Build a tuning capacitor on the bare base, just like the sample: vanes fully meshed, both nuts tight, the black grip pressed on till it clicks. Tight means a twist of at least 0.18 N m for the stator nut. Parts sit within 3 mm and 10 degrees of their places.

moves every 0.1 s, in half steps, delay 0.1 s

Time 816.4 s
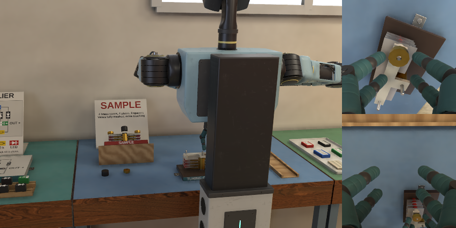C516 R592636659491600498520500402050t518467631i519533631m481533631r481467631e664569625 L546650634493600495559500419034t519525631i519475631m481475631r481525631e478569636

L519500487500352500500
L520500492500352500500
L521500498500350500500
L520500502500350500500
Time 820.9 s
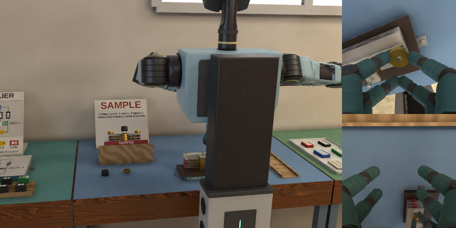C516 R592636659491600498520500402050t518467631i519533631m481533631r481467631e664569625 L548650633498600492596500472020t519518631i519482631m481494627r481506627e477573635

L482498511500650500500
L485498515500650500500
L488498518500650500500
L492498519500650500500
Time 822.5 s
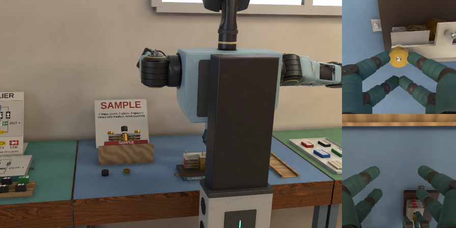C516 R592636659491600498520500402050t518467631i519533631m481533631r481467631e664569625 L549650641499600508401500487020t519518630i519481631m481494627r481506627e481561637

Li501524490
Li501524490
Lt500490497i501517494m500506497r500494497
L498498500500498500500t500497499i500505498m500502499r500498499
L498498500500490500500t500501500i500499500m500499500r500501500
L494498497500470500500t500503500i500497500m500497500r500503500e502496500
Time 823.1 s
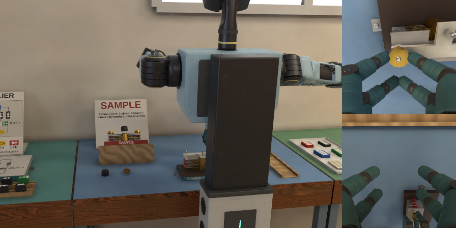C516 R592635659491600498520500402050t518467631i519533631m481533631r481467631e664569625 L549650641499600508401500487022t519518631i519480631m481494627r481506627e481561637

L491498496500444500500t500505500i500495500m500493501r500507501
L485500491500408500500t500507500i500494499m500487502r500513502
L484500489500378500500m500486503r500514503
L483500484500358500500t500502500i500498500m500488503r500511503
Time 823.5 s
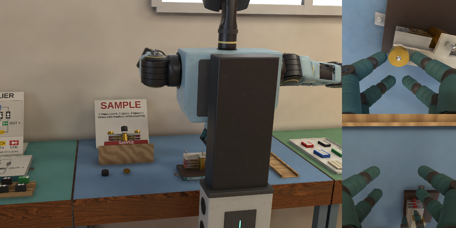C516 R592636659491600498520500402050t518467631i519533631m481533631r481467631e664569625 L548650641496600507411500454033t519525631i519475631m481485628r481515628e481561637

L483500480500350500500r500507502
L488500477500348500500i500501500m500496501r500504501
L492498476500346502500i500501500r500503501
L497500475500346502500
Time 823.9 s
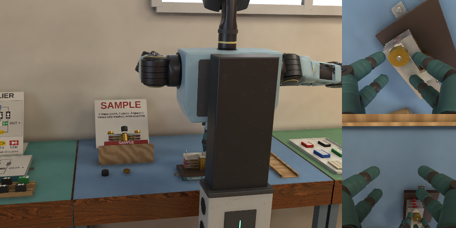C516 R592636659491600498520500402050t518467631i519533631m481533631r481467631e664569625 L545650638492600502473500404035t519526631i519474631m481476631r481523630e480564637

L503498476500346502500m500499500
L507500477500348500500
L510500480502348500500
L514500482502346500500
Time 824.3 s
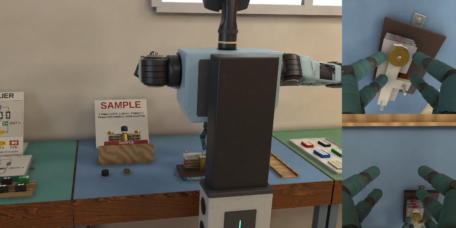C516 R592636659491600498520500402050t518467631i519533631m481533631r481467631e664569625 L546650634493600495555500416035t519525631i519475631m481476631r481525631e479568636

L517500485500346500500
L520498490500346500500
L522500494500346500500
L520500500500346500500
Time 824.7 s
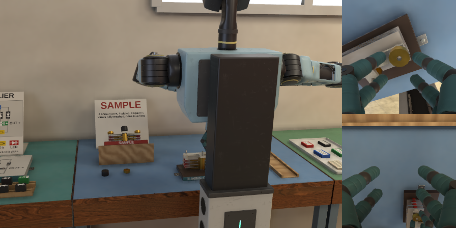C516 R592636659491600498520500402050t518467631i519533631m481533631r481467631e664569625 L549650632499600491599500487035t519525631i519475631m481475631r481525631e477573635

L520500504500346500500
L518498510500348500500
L516498511500348500500
L511500514500348500500
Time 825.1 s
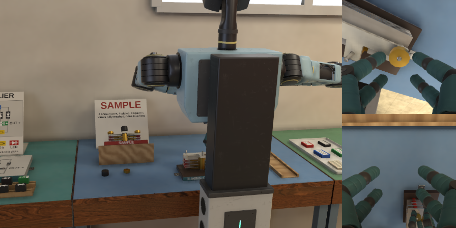C516 R592635659491600498520500402050t518467631i519533631m481533631r481467631e664569625 L553650634505600493575500566035t519525631i519475631m481475631r481525631e475577634

L507500518502346500500
L502500519502346500500
L498500520502346500500e496524491
L494500519500346500500
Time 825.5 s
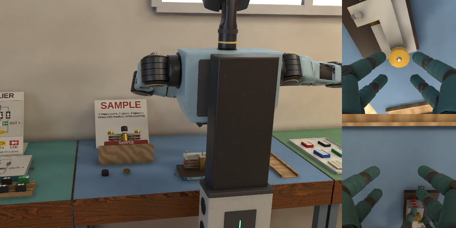C516 R592635659491600498520500402050t518467631i519533631m481533631r481467631e664569625 L554650637508600500500500600035t519525631i519475631m481475631r481525631e474582632

L490500518500352498500
L489500514500372498500
L490500510502400500500
L491498504502438500500
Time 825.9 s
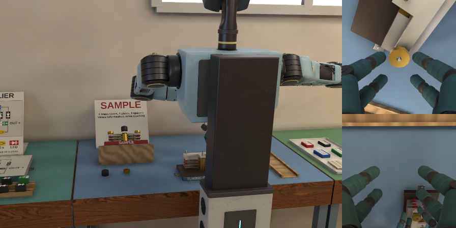C516 R592635659491600498520500402050t518467631i519533631m481533631r481467631e664569625 L553651640506600506429500570035t519525631i519475631m481475631r481525631e474586630

hold
hold
L498500498
hold
